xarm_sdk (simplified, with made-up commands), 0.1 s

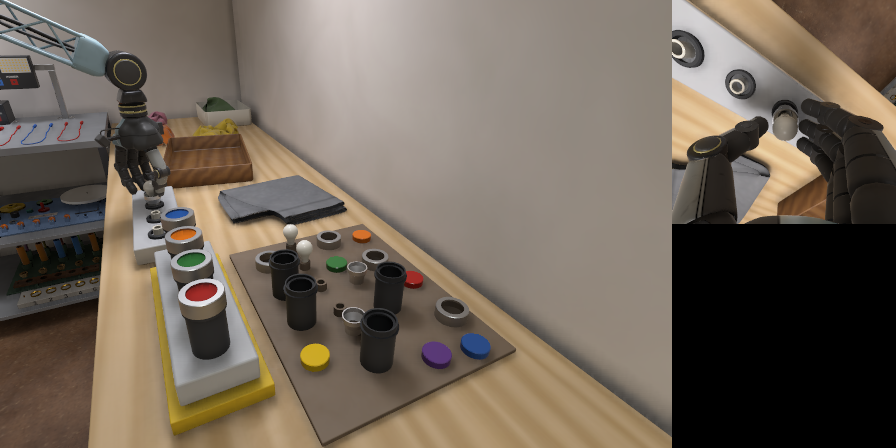R 734 22 906, 0 0 -100, 43 90 0, 41, tips 0 -33 175, 30 31 178, 0 31 178, -30 31 178. Camera -123 -554 1279, 88 9 -46, 11 -99 2
arm.set_servo_cartesian([734.5, 22.5, 906.4, 180.0, 0.0, 154.2])
arm.set_gripper_position(228)
arm.move_thumb(0.0, -33.5, 175.4)
arm.move_index(30.3, 30.5, 177.9)
arm.move_middle(0.0, 30.7, 178.3)
arm.move_ring(-30.3, 30.6, 177.9)

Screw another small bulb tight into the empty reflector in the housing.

arm.set_servo_cartesian([734.4, 23.0, 906.6, 179.9, 0.0, 175.5])
arm.set_gripper_position(224)
arm.move_thumb(0.0, -33.2, 175.4)
arm.move_index(30.3, 30.0, 177.8)
arm.move_middle(0.0, 30.9, 178.5)
arm.move_ring(-30.3, 30.4, 178.0)
